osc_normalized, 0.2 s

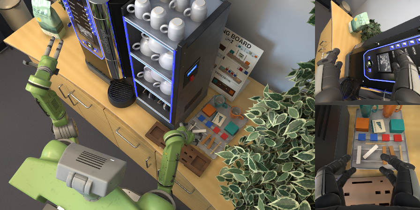R 538 -149 90, 59 -14 -79, -21 -98 2, 70, tips 18 -47 147, 18 39 146, -18 38 146, -18 -38 146. L 443 524 440, 74 50 -44, 60 -20 78, 126, tips 18 74 147, 18 -74 147, -18 -74 147, -18 74 147. Base. Camera -19 -275 1493, 39 23 -89, 47 -88 -2

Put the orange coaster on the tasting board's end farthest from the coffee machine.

[0.288, -0.042, -0.026, 0.006, 0.058, -0.037, -0.10, 0.000, -0.008, 0.001, 0.000, 0.093, 0.012, 0.000, 0.093, 0.012, 0.000, -0.093, 0.013, 0.000, 0.000, 0.000, 0.000, 0.000, 0.000, -1.00, 0.000, 0.000, 0.000, 0.000, 0.000, 0.000, 0.000, 0.000, 0.000, 0.000, 0.000, 0.000, 0.000, 0.000, 0.000]
